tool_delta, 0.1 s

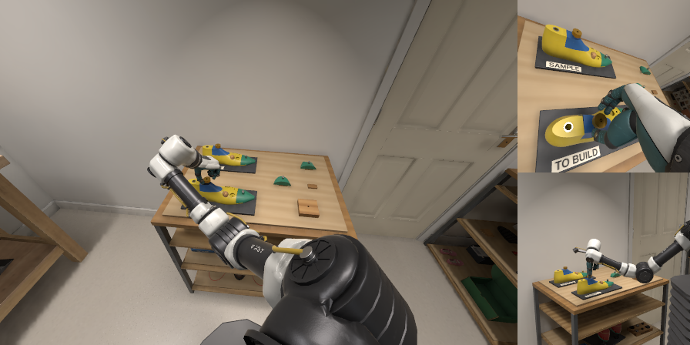R -183 512 564, -6 100 2, 63 2 77, 34, tips 16 22 125, 24 72 125, 7 71 125, -10 40 63, -22 40 56. Base. Head -56 38. Camera 1435, 3 64 77, 100 -4 0

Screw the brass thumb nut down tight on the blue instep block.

R500499499499496490519t499491500i500509500m500510500r500500502l500500501 B500500500
